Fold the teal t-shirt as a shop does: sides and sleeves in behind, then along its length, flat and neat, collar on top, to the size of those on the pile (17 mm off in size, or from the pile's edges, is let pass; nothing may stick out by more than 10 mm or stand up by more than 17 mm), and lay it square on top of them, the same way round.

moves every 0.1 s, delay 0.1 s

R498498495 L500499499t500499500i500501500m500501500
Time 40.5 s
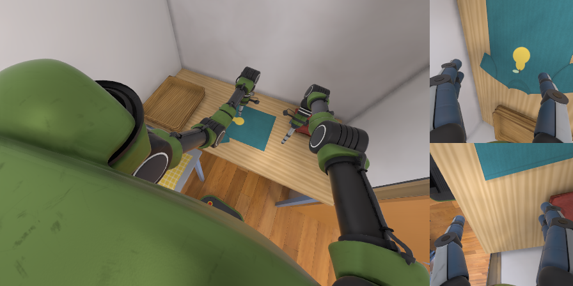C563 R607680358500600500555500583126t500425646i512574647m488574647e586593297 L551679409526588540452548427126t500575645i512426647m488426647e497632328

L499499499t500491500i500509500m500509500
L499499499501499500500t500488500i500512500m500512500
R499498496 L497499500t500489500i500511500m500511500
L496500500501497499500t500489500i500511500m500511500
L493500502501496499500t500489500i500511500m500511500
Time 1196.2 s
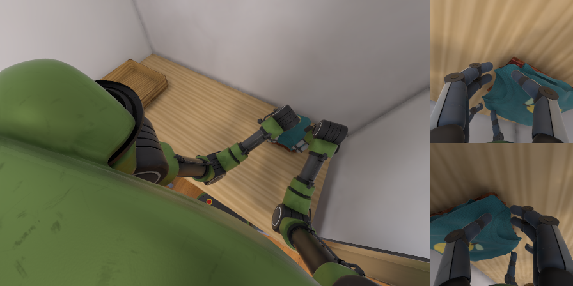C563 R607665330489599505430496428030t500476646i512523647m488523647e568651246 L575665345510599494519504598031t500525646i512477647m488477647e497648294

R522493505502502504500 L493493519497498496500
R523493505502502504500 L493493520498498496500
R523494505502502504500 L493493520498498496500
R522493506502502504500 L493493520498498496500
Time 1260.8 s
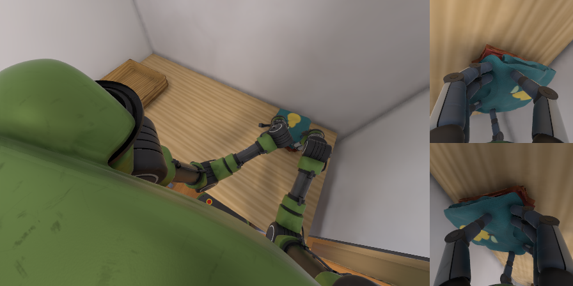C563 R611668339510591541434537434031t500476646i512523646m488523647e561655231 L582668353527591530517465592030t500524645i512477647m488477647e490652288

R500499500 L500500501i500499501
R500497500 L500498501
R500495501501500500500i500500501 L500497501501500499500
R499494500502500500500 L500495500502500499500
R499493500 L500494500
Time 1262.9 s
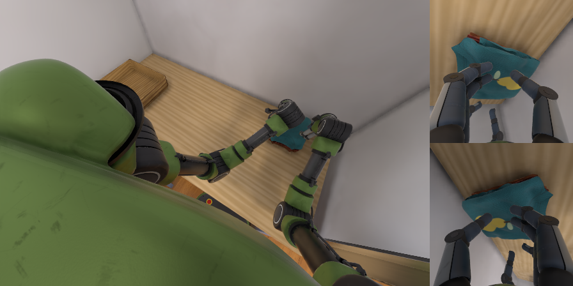C563 R616655346503595532432525431030t500476646i512523646m488523647e569650247 L587655362524595521520474595030t500524645i512477647m488477647e501646296

R513491519492500505500 L509491522491500504500
R513492519492501504500 L510491522492500504500
R513492519492501504500 L510492522492501503500
R513492519492500505500 L509492522492501503500
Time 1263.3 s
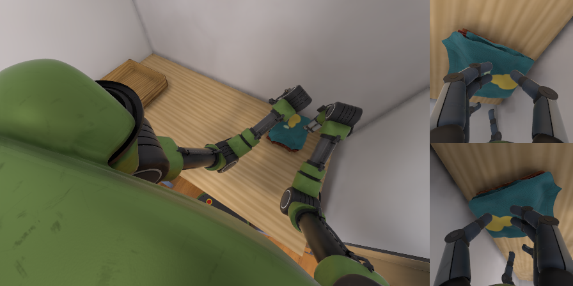C563 R621652353497598522430514430030t500476646i512523646m488523647e576643259 L590652369519598510521486597030t500524645i512477647m488477647e509639304

R513491519493500505500 L509491521492501503500
R513491518493500505500 L509491521492500503500
R512492517493500504500 L509492520492500503500
R510493515494500504500 L507493517493500503500
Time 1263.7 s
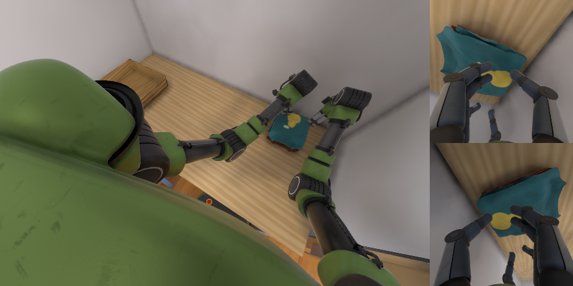C563 R626650359491599513430503429030t500476646i512523646m488523647e582634269 L594650377515599500522496597030t500524645i512477647m488477647e516630312

R508494512495500503500 L505494513495501502500
R505495508 L503496509497500501500
L501497505498500500500
R500498501 L500498502499500500500
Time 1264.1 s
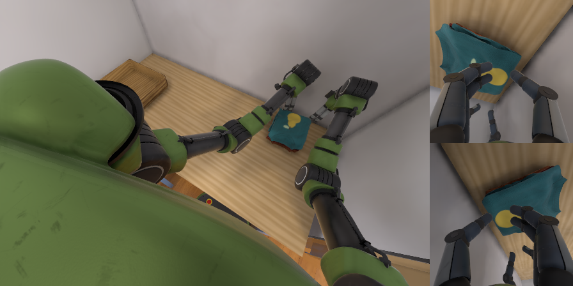C563 R628648363487599507430496429030t500476646i512523646m488523647e586626276 L596649381512599494522503597030t500524645i512477647m488477647e520623318

R500499500500500500500
hold
hold
R499499499
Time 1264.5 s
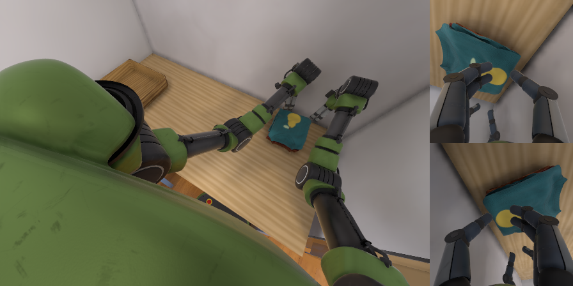C563 R629648364487599507430496429030t500476646i512523646m488523647e586625276 L596648382512599493523504597030t500524645i512477647m488477647e520622319

hold
R498499499
R498500500 L497501500500500499500
R496502501 L494504501499499498500
R495504503500500499500 L490507503498498496500
R492507504 L486510504497498495500
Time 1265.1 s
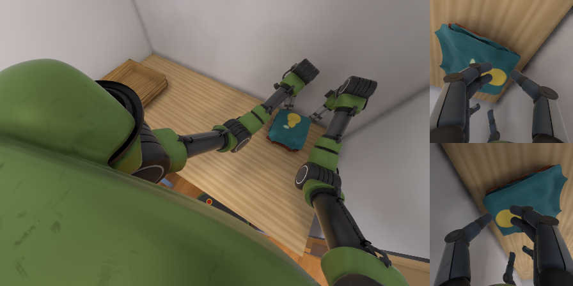C563 R628649364487599507430496429030t500476646i512523646m488523647e586625276 L595649382513599493522504597030t500524645i512477647m488477647e519623319

R491509506499500499500 L483513506496497493500
R489510506499500499500 L481515507495497493500
R489509507499499498500 L481515507495497492500
R490510507 L481516507495497492500
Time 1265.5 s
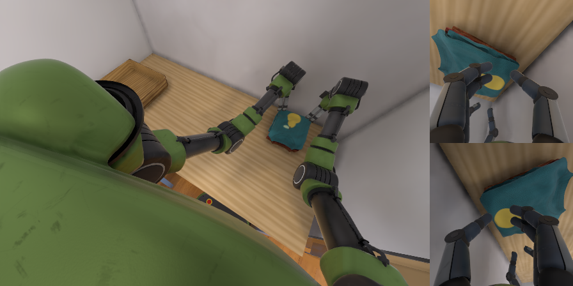C563 R625652366488599506430496429030t500476646i512523646m488523647e584626277 L590654384521597488519508598030t500524645i512477647m488477647e514627319

R490510506 L482516506495497492500
R491510505500500499500 L483517506496497493500
R492510504 L485518505497497494500
R495510503500500499500 L490520503498498496500
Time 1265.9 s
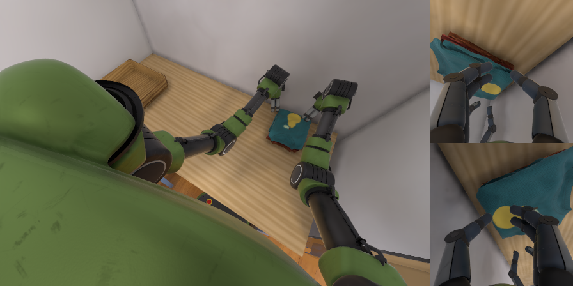C563 R622656369490599505430497428030t500476646i512523646m488523647e582626278 L584660387531594484517511598030t500524645i512477647m488477647e507632320

R497510501 L494522502
R498510500 L497523500
R499511499 L498523500
R499513499 L499520499
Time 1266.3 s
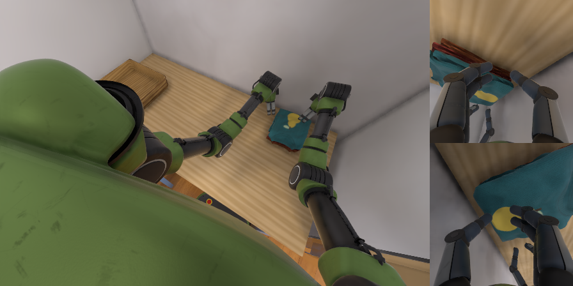C563 R621660369491599505430497428030t500476646i512523646m488523647e581627277 L582668387533593483516512598030t500524645i512477647m488477647e503635319

R499514499 L499516499
R499514499 L500509499
R500513499
R500510499
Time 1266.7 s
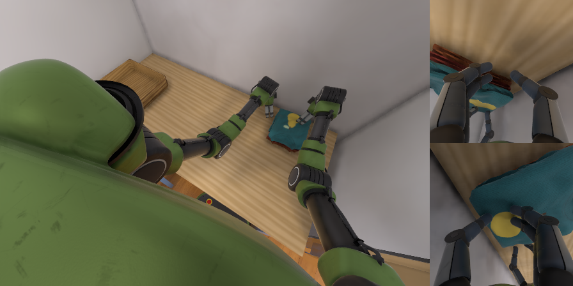C563 R621665369491599505430497428030t500476646i512523646m488523647e581628276 L582673388533593483516512598030t500524645i512477647m488477647e502636318

R500506499
L502499498
L504499497
R499500499 L506499495
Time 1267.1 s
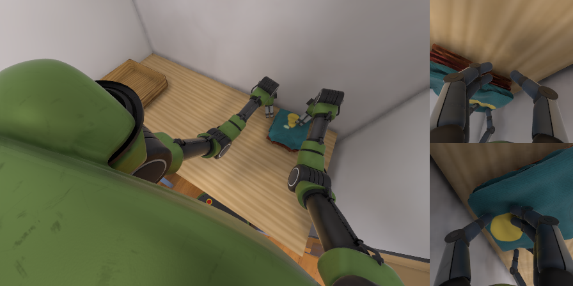C563 R622667369491599505430497428030t500476646i512523646m488523647e581628276 L583673387533593483516512598030t500524645i512477647m488477647e503636318

L508499494
L509499494
L510499494
Rt500501499 L508499495
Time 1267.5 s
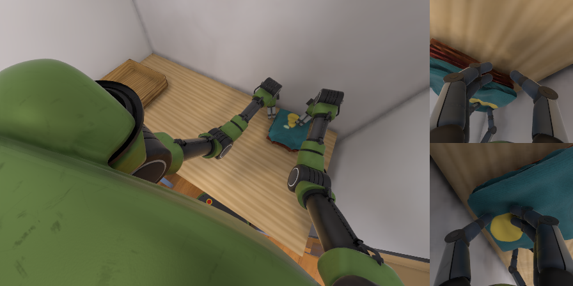C563 R621667369491599505430497428030t500476646i512523646m488523647e580629276 L586673386533593483516512598030t500524645i512477647m488477647e504636317

L506499495
hold
Lm500499500
R499499499 L500500499m500498500
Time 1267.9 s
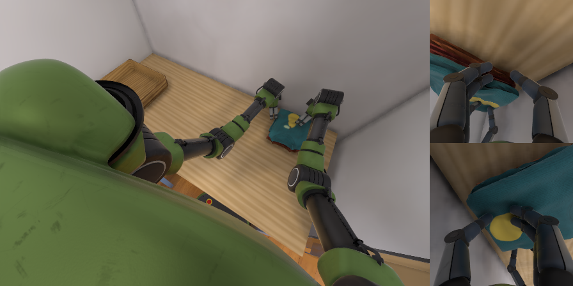C563 R621667369491599505430497428029t500477645i512523646m488523647e580629276 L588673385533593483516512598029t500524645i512477647m488479647e505635317

R499497499t500500501 L498500500
R499493499t500499501 L494500502
R499489499 L490500504m500498500
R499486499 L487499505m500499500
R500486497 L485499504
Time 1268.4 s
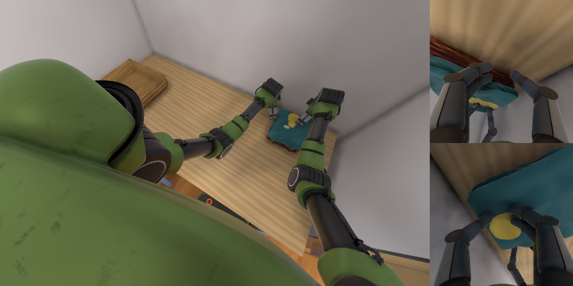C563 R621665369491599505430497428030t500476646i512523646m488523647e580628276 L586674386533593483516512598030t500524645i512477647m488477646e504636317

R503489493 L487499501m500501500
R506493489 L490499496
R508497485 L493499492
R508499484 L494499490
